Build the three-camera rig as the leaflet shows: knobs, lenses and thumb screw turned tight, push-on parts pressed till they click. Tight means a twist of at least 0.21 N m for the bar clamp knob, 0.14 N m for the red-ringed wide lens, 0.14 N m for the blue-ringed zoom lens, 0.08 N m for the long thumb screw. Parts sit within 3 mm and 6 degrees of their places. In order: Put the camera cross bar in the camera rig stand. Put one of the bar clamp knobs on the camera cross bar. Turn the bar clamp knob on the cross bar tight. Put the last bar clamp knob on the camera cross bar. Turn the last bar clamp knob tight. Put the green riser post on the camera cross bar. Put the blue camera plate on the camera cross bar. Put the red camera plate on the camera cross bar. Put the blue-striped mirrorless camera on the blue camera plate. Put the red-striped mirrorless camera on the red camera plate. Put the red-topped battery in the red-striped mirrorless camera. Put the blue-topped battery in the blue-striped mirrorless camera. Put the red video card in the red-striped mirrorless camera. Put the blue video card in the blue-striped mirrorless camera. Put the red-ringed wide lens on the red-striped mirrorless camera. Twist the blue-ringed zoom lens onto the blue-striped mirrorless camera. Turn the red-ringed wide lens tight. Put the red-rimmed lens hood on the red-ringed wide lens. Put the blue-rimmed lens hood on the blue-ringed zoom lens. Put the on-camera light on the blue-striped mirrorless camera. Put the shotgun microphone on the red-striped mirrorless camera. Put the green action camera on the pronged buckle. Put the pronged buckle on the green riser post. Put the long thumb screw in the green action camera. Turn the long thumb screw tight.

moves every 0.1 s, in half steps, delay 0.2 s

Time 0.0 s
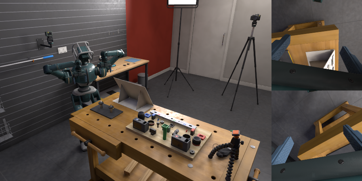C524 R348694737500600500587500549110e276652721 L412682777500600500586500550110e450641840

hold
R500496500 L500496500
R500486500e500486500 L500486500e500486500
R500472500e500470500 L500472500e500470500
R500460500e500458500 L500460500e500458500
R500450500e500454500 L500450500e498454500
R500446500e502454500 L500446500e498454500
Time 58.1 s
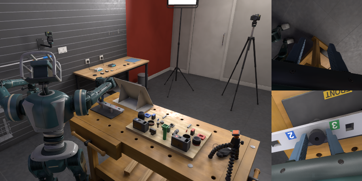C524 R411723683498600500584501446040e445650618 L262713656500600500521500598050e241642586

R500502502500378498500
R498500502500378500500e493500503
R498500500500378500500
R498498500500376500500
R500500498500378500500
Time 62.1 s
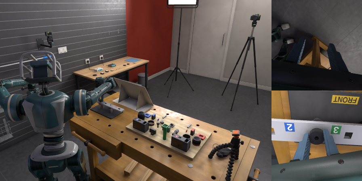C524 R411723683498600500583501444029e445650618 L261713656500600500521500598050e241642586

R502500502500622500500
R502500502500624500500
R502500500500624500500
R502500500500620500500
R502500500500602500511
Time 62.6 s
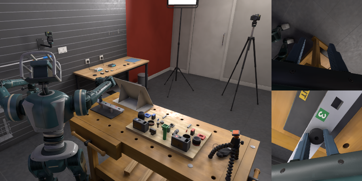C524 R411723683499600502487502401029e444647618 L261713656500600500521500598050e241642586

R502500500500532500500
R500500500500458500500
R500500500500406500500e502502498
R500500500500386500500
R500500500500380498500
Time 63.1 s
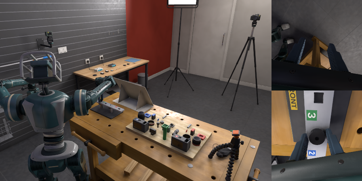C524 R411723683499600502469502405040e444647618 L262713656500600500521500598050e241642586

R502502500500378498500
R500500502500376500500
R500500502500376500500
R500500500500378500500
R500500500500378500500e498504502
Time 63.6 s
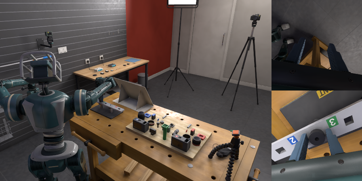C524 R411723683499600500578501437040e445650618 L262713656500600500521500598050e241642586

R500500500500378500500
R498500502500378500500
R498502500500376500500
R500500500500378500500
R500500500500378500500
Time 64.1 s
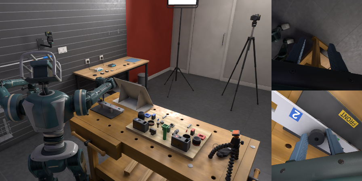C524 R411723683499600499595501530040e444652619 L262713656500600500521500598050e241642586

R500500500500378500500e498502502
R498500500500378500500
R498498500500378500500
R500500500500376500500
R500500500500376500500
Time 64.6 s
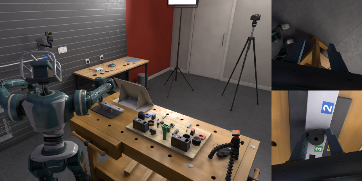C524 R411723683501600499517501598040e444653619 L262713656500600500521500598050e241642586

R500500500500378500500e502498498
R500500498500378500500
R500500498500378500500
R500502500500378500500
R500502500500378500500
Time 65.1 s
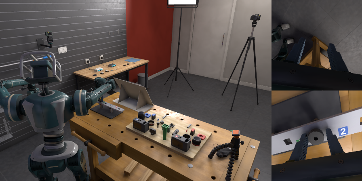C524 R411723683502600501420501560040e445654619 L262713656500600500521500598050e241642586

R500500500500390498500
R500498498500430498500
R500500500
R500500500500496500500
hold
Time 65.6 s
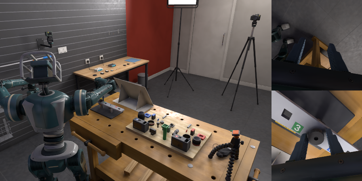C524 R411723683502600502402502479040e446655618 L262713656500600500521500598050e241642586

R500500500500500500494
hold
R500500500500500500494
R500500500500500500494
hold
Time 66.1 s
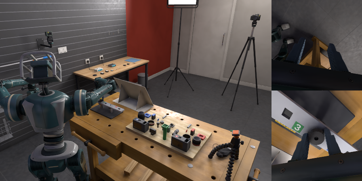C524 R411723683502600502402502478031e446655618 L262713656500600500521500598050e241642586

R500500500500500500494
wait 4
R498500500500538500500e496490501
R498500500500576500500
R498500502500604502500
R498500502500614502500
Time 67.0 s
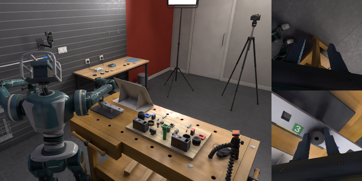C524 R411723683502600502400502504030e446654618 L262713656500600500521500598050e241642586

R498500502500622500500
R498500502500624500500
R498500502500622500500
R498500502500624500500
R497500504500624500500e494490501
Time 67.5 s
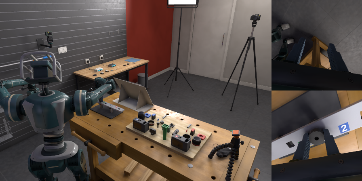C524 R411723683502600500445502584030e444654619 L262713656500600500521500598050e241642586

R499500504502624500500
R499500504502622500500
R499500504502622500500
R499500504502622500500
R499500504502622500500
